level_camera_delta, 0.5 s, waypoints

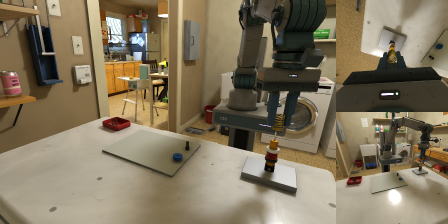R 262 153 420, 0 100 0, -100 0 10, 24. Camera 307, 0 30 95, 100 0 0

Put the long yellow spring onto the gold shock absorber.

R500537500500500500476
